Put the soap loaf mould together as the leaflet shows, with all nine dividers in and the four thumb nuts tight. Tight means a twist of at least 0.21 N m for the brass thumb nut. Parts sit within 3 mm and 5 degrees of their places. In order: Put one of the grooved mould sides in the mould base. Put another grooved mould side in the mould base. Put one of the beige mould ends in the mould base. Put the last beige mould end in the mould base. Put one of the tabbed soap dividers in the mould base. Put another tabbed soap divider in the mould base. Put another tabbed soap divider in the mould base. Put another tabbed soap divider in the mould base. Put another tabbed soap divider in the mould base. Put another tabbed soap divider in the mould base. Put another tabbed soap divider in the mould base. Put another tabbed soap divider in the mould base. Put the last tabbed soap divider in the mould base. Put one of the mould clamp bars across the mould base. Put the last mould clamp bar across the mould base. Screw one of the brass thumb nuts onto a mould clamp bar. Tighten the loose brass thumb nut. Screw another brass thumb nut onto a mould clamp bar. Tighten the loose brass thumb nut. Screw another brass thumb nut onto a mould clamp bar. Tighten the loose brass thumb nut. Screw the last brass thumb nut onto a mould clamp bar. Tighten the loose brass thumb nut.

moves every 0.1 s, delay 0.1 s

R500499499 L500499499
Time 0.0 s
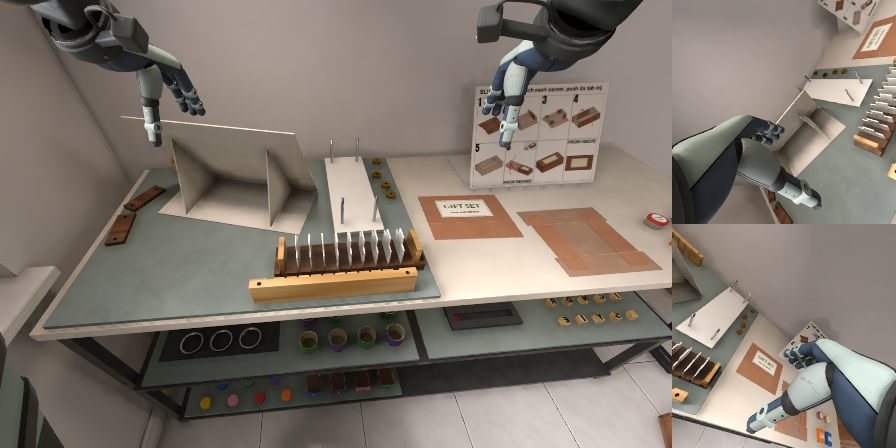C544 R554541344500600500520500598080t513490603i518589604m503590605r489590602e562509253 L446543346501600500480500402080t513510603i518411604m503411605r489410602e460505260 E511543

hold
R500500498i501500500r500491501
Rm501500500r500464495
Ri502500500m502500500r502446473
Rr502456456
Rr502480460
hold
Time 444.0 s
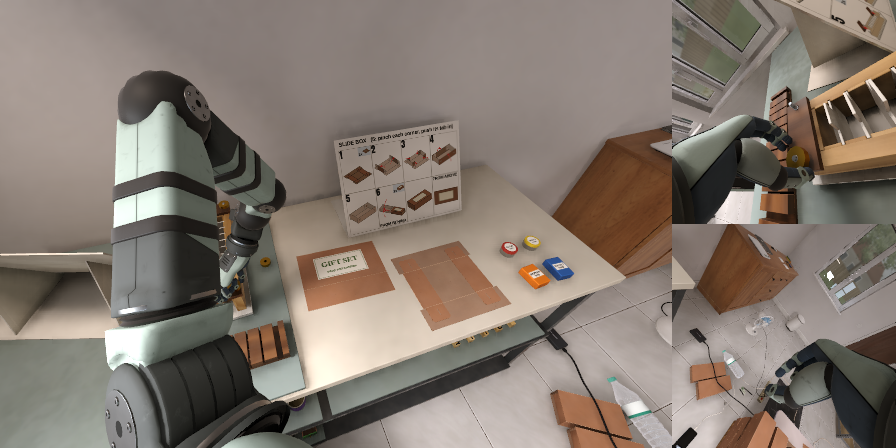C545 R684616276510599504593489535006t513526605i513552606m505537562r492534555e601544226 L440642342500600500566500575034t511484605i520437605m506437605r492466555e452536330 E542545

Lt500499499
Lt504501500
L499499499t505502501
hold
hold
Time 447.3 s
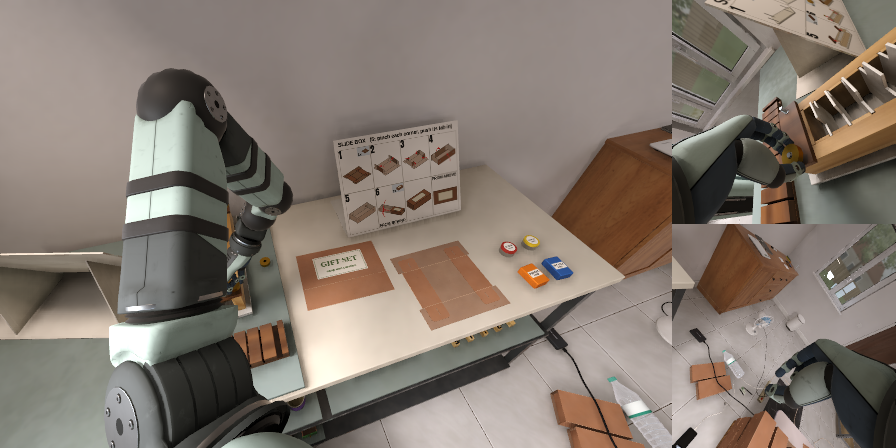C545 R684616276510599503593489536006t513526605i513552606m505537562r492534555e601544226 L440643343500600500580500560020t515478604i519444605m504446605r492464547e456535329 E542545

L499499500500511500500t500467485m501515493
L499499501500509500500t499467485
L499499501500506500500
L499499501500505500500
L499499501501505500500
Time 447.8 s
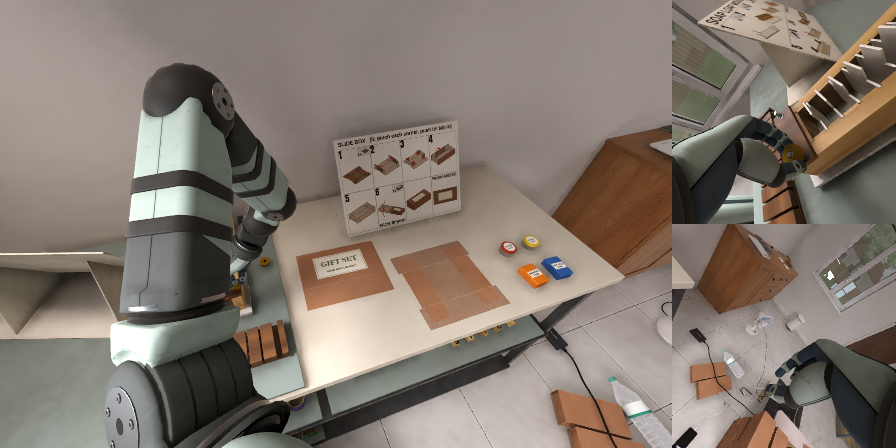C545 R684616276510599503593489536006t513526605i513552606m505537562r492534555e601544227 L440643343500600499589500546020t517477604i518443605m505446605r492464547e458534329 E542545

L498499501501504500500t496467485i499519493
L499499501500504500500
L499499501500504500500
L499499501500505500500
L499499501501505500500t495467485
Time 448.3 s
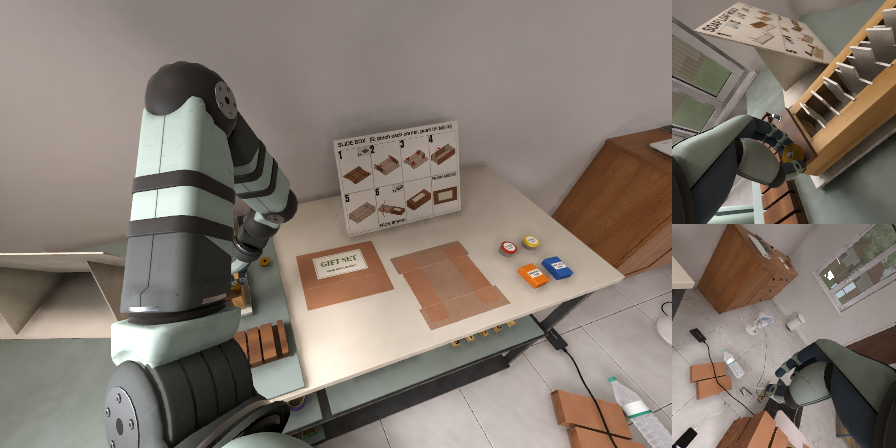C545 R684616276510599503593489536006t513526605i513552606m505537562r492534555e601544227 L440643343500600499591500541020t516477604i518443605m505446605r492464547e459533328 E542545

L499499501501504500500
L499499501500504500500
L499499501500505500500
L499499501500505500500
L499499501501504499500
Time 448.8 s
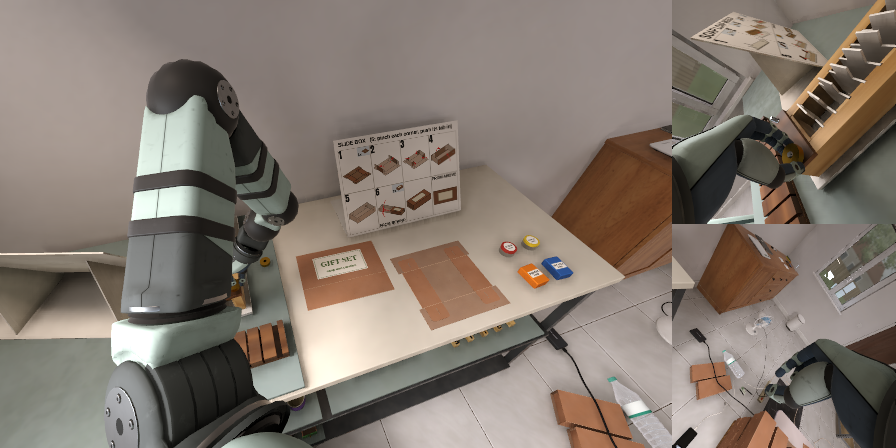C545 R684616276510599503593489536006t513526605i513552606m505537562r492534555e601544227 L440643343500600499594500533020t514477604i519443605m505446605r492464547e460533328 E542545

L499499501501504500500
L499499501500505500500t496468485
L499499501500505500500
L499499501501505500500
L499499501501505500500
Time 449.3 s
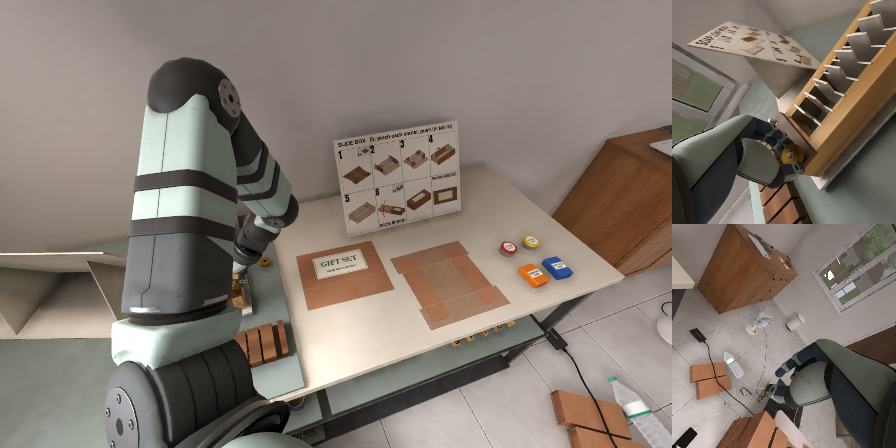C545 R684616276510599503593489536006t513526605i513552606m505537562r492534555e601544227 L440643343500600499596500527020t513477604i518443605m505446605r492464547e460532328 E542545

L499499501500505500500
L499499501500505500500
L499500499500499500500
Lt495468485
hold
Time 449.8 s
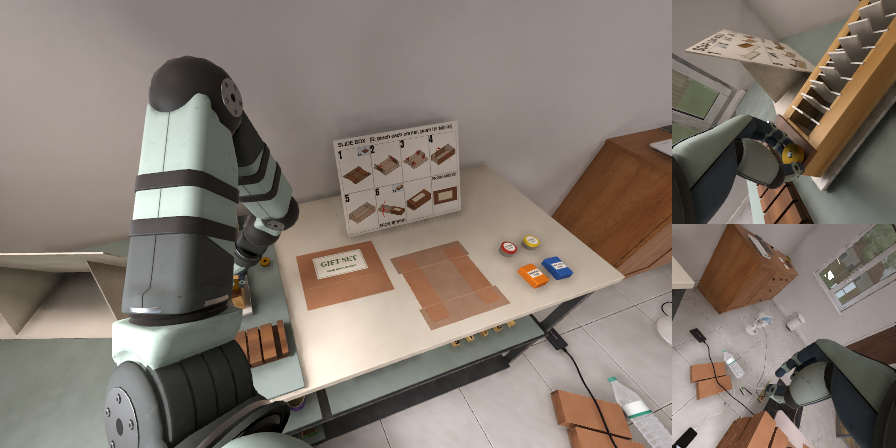C545 R684616276510599503593489536006t513526605i513552606m505537562r492534555e601544226 L440643342500600499597500525020t512477604i519444605m505447605r492464547e461532327 E542545

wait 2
Lt498479493i500511497m500509496
Lt500496499i500502499m500502499
Lt501500500i500499500m500499500
Lt500501500
Li499499500m500499500
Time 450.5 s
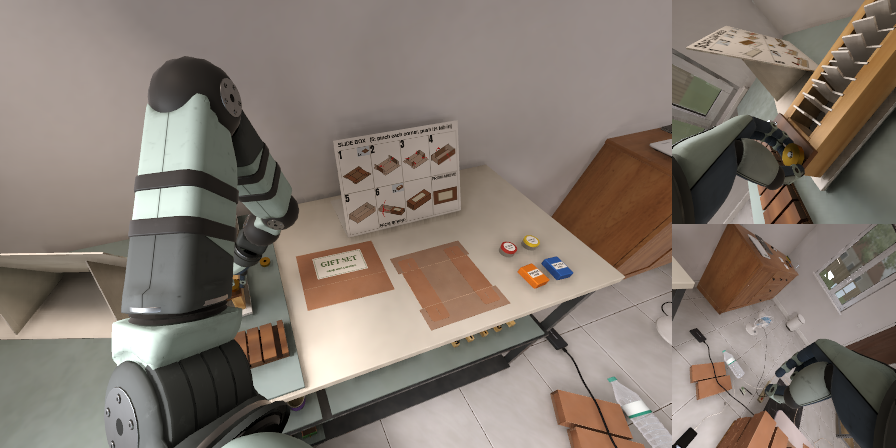C545 R684616276510599503593489535006t513526605i513552606m505537562r492534555e601544226 L440643342500600499597500525025t512480604i519442605m504445605r492464547e461532327 E542545

Lt499500500m500499500
Lt499503499i500496500m500496500
Lt500507499i501492500m500490500r500501503
Lt501508499i501492500m501488499r500502505
Lt501504500i501495500m501493500r500502506
L500499499t501501501i501499500m501498500r500501505
Li501502500
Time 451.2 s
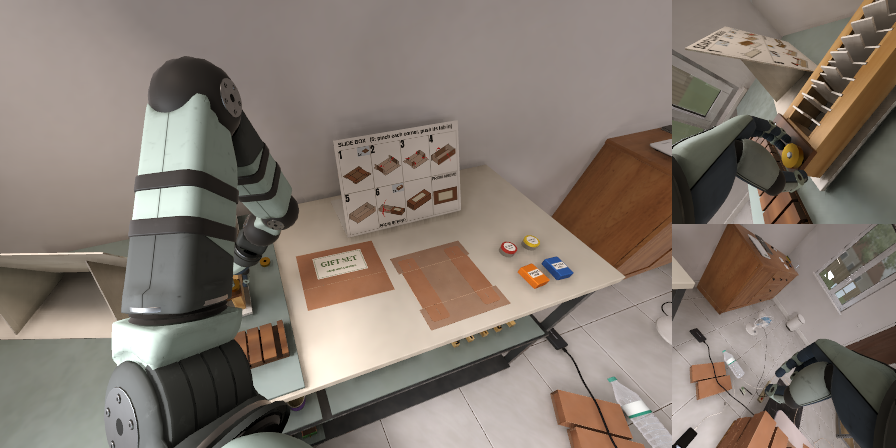C545 R684616276510599503593489536006t513526605i513552606m505537562r492534555e602544226 L440643342500600499597500525041t512487604i519433605m505433605r492466553e461532327 E542545

Lm500501500r500500502
Li500501500
hold
hold
L499495500
L500484501
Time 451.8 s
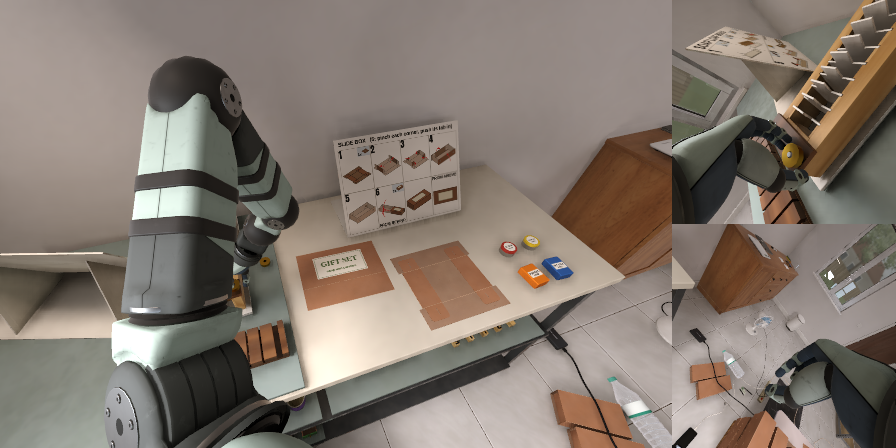C545 R684616276510599503593489536006t513526605i513552606m505537562r492534555e602544226 L440641343500600499597500525039t512487605i520435605m505434605r492466555e461531327 E542545

L502480508500501500500
L506489524501504500500
L508502538501507500500
L510511545500509499500
L510517546500509499500
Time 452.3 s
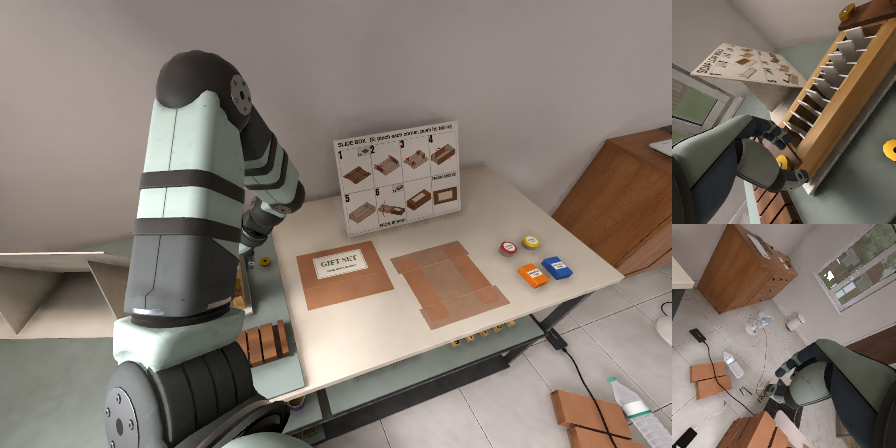C545 R684616276510599503593489535006t513526605i513552606m505537562r492534555e601544226 L444640360501600500599500514039t512487605i520435605m505434605r492466555e466533328 E542545

L509519544501509499500
L508522538502508500500
L506528530501506500500
L505531519501504500500
L502527510
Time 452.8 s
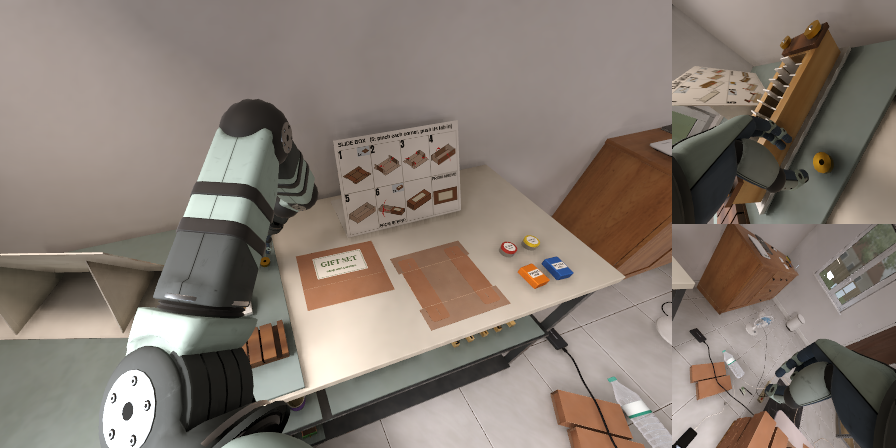C545 R684616276510599503593489536006t513526605i513552606m505537562r492534555e601544226 L448653375500600500600500504039t512487605i520435605m505434605r492466555e474549336 E542545

L500518503
L499508499
hold
hold
L500499499
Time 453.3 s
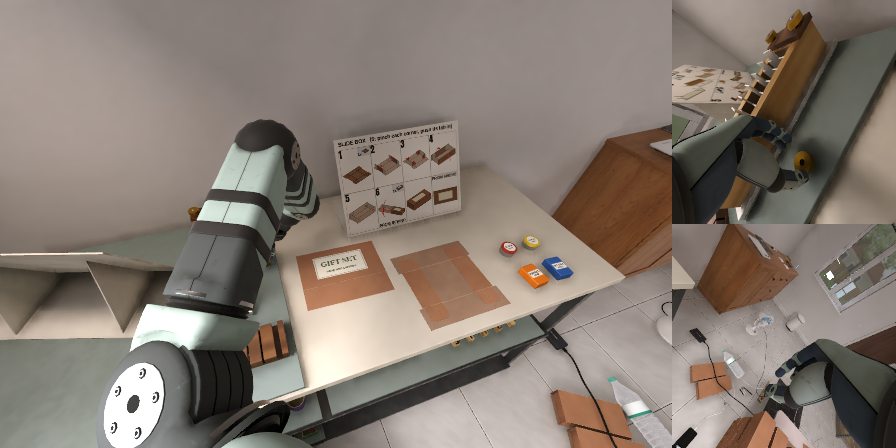C545 R684616276510599503593489535006t513526605i513552606m505537562r492534555e601544226 L448658376501600501600499503039t512487605i520435605m505434605r492466555e474553337 E542545

hold
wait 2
L501504499
L503509499500499500500
L503512499
L501512499
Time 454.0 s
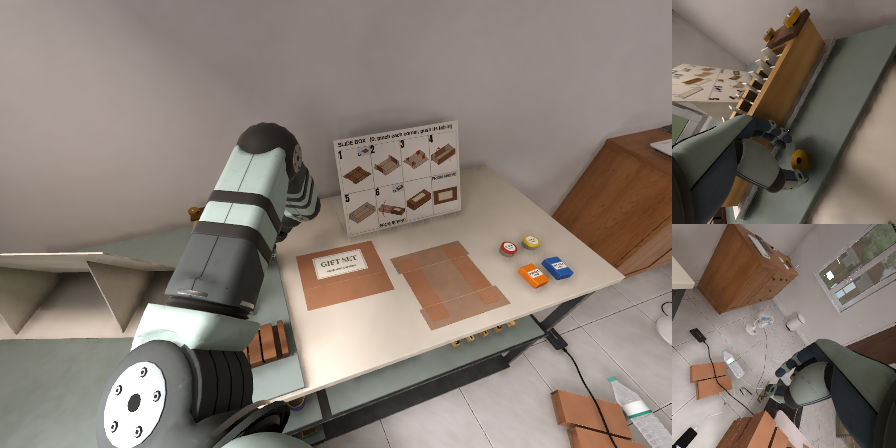C545 R684616276510599503593489536006t513526605i513552606m505537562r492534555e601544226 L449661376501600501600499504039t512487605i520435605m505434605r492466555e476556338 E542545

L500508499
L499504499
hold
hold
hold
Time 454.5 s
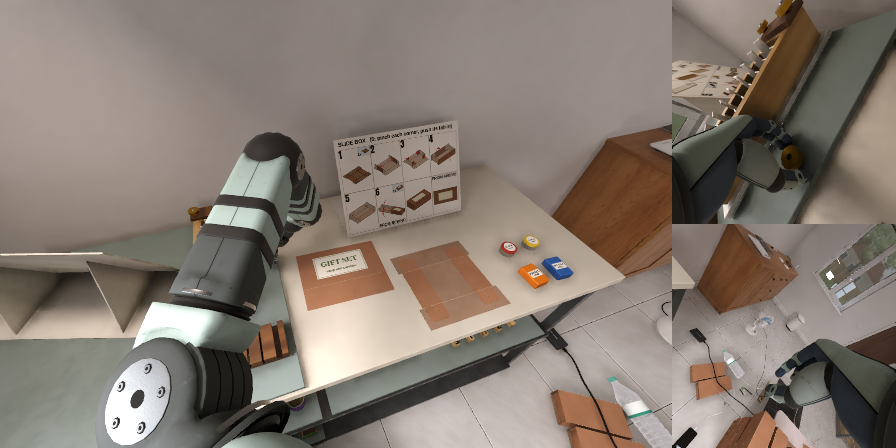C545 R684616276510599503593489536006t513526605i513552606m505537562r492534555e601544226 L449664376501600501600499504039t512487605i520435605m505434605r492466555e476559338 E542545

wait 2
Lt500496500i500503500m500503500
Lt500495500i500505500m500505500
Lt500495500
Lt500495500i500505500m500505500
Lt500495500i500505500m500505500
Lt500495500i500505500m500505500
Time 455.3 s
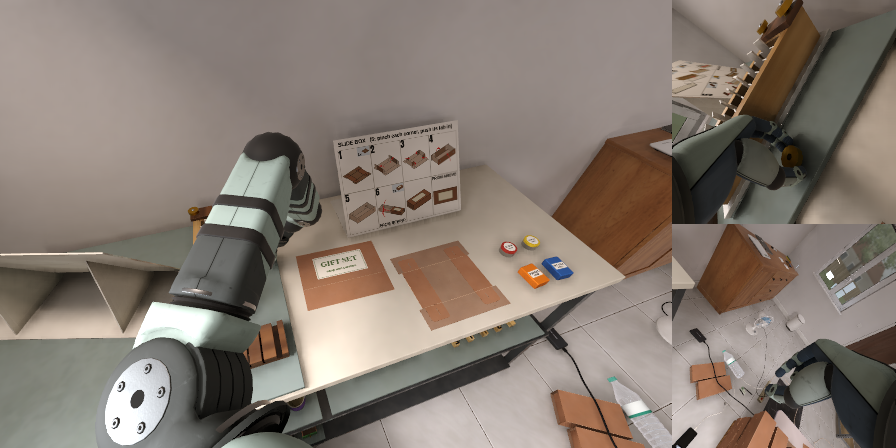C545 R684616276510599503593489536006t513526605i513552606m505537562r492534555e601544226 L449664376501600501600499504028t513481605i520441605m505440605r492466555e476559338 E542545

Lt500499500i500505500m500505500
Lt500499500i500501500m500501500
Lt500493498i500502499m500502499
Lt501487497i499503499m500503498r500500498
Lt501485496i499505499m500506498
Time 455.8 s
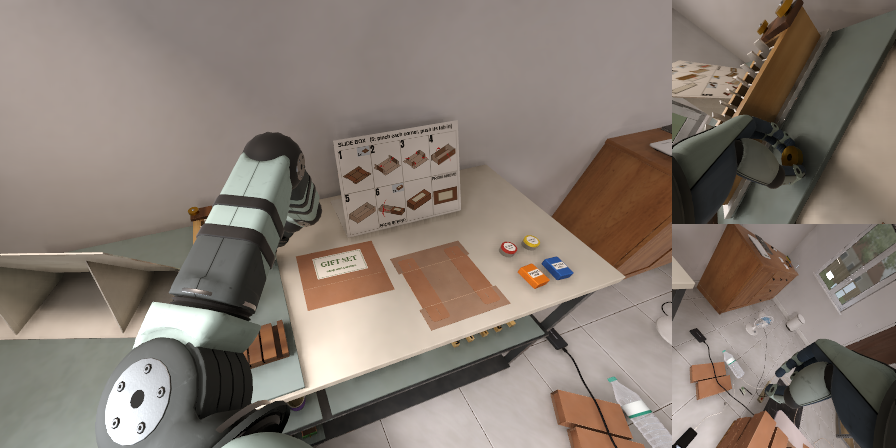C545 R684616276510599503593489536006t513526605i513552606m505537562r492534555e601544226 L449664376501600501600499504023t512480605i520444605m505443605r492466555e476559338 E542545

Lr500500497
Li499507499m500507498
Li499507498r500500498
Lr500500498
hold
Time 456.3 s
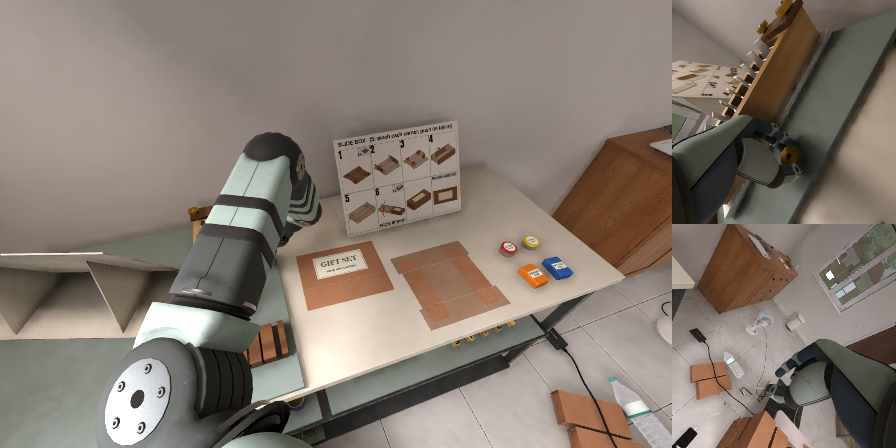C545 R684616276510599503593489536006t513526605i513552606m505537562r492534555e601544226 L449664376501600501600499504022t512478604i520445605m506442605r492466552e476559338 E542545

Li499506498r500500498
L500494500500498500500
L500485503500496500500r500499498
L499476508500491499500
L497470511500486500500
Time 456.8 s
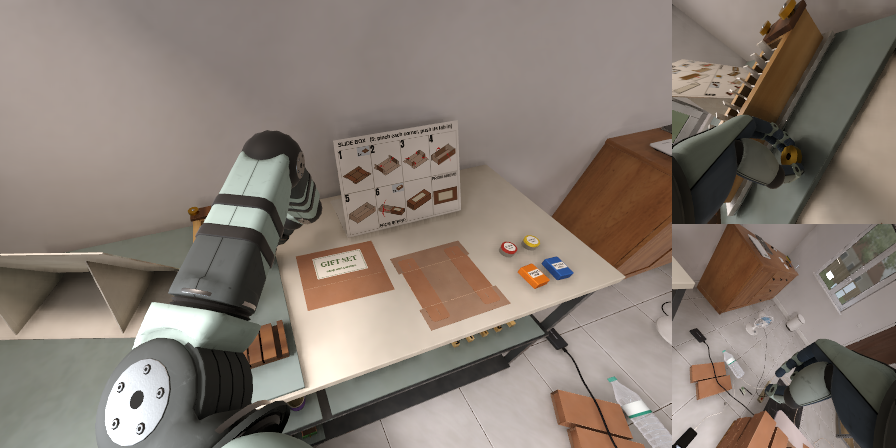C545 R684616276510599503593489536006t513526605i513552606m505537562r492534555e601544226 L449660377501600501600499508022t512478604i520445605m506443605r492466549e475556338 E542545

L495467512500482500500
L495467511500482500500r500499499
L493466507500482500500
L490466501500482500500
L486468492500481500500
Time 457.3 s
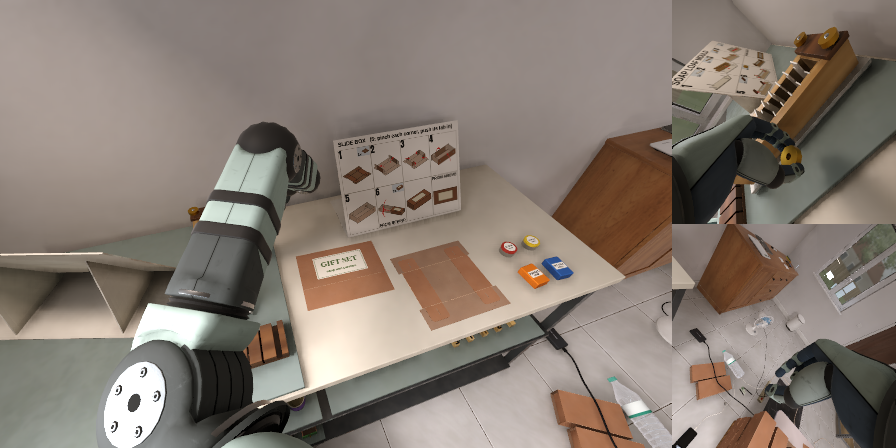C545 R684616276510599503593489536006t513526605i513552606m505537562r492534555e601544226 L446643383501600501592499539022t512478604i520445605m506443605r492465548e474553337 E542545

L482473481500482500500
L480479473500482500500
L480486467499482500500
L480492464499481500500
L482497464500482500500
